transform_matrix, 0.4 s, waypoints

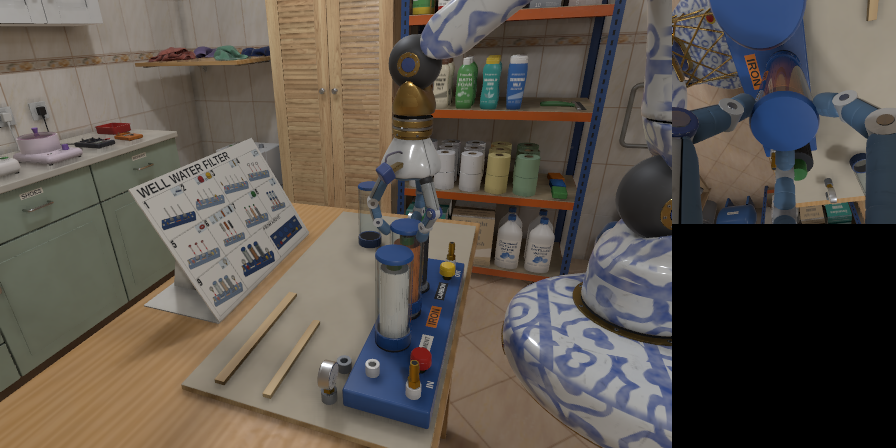R 393 -9 1015, 1 1 -100, 76 -65 0, 51, tips 0 -34 146, 30 17 146, -26 16 146. Base. Camera 259 619 1308, 35 -84 -41, -93 -37 -4
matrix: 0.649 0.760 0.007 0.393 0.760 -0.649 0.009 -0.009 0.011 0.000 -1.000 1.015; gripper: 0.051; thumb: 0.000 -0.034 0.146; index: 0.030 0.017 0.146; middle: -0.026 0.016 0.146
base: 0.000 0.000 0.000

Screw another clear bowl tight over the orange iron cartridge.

matrix: 0.997 -0.079 0.005 0.392 -0.079 -0.997 -0.005 -0.008 0.005 0.005 -1.000 1.013; gripper: 0.036; thumb: 0.000 -0.024 0.144; index: 0.016 0.010 0.142; middle: -0.016 0.010 0.143
